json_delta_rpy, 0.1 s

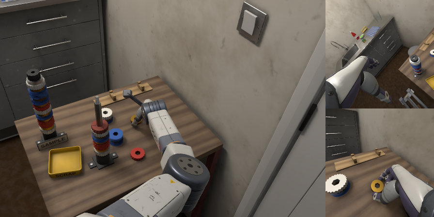R 711 -465 16, 26 37 -89, 81 -58 0, 25, tips 16 19 124, 15 74 125, 6 45 63, -10 43 56, -22 42 51. L 625 -8 417, 0 0 -100, -100 0 0, 96, tips 15 12 123, 21 -106 124, 4 -106 125, -13 -107 122, -28 -104 102. Base. Camera -76 -297 828, 69 -23 -68, -25 -97 7

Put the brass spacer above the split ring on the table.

{"right": {"position": {"x": 0.0, "y": -0.9, "z": 4.1}, "grip": 0.35, "thumb": {"thumb_x": -0.2, "thumb_y": -4.8, "thumb_z": 0.2}, "index": {"index_x": -0.1, "index_y": 4.9, "index_z": 0.1}, "middle": {"middle_x": 0.0, "middle_y": -1.0, "middle_z": 3.1}, "ring": {"ring_x": 0.2, "ring_y": -0.9, "ring_z": 2.2}, "little": {"little_x": -0.3, "little_y": -1.0, "little_z": 1.0}}}
